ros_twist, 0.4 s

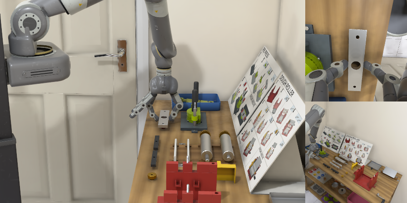R 579 90 833, 0 0 -100, -88 48 0, 37, tips 0 -32 176, 30 125 157, 0 28 178, -30 123 159. Base. Camera -260 -1647 1551, 39 86 -32, 91 -41 0

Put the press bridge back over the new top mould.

twist: {linear: {x: 0.000, y: 0.000, z: 0.000}, angular: {x: 0.00, y: 0.00, z: 0.00}}
gripper: {position: 0.017}
thumb: {thumb_x: 0.000, thumb_y: 0.039, thumb_z: -0.012}
index: {index_x: 0.000, index_y: -0.019, index_z: 0.016}
middle: {middle_x: 0.000, middle_y: -0.064, middle_z: -0.025}
ring: {ring_x: 0.000, ring_y: -0.020, ring_z: 0.017}
cmd_vel: {linear: {x: 0.000, y: 0.000}, angular: {z: 0.000}}
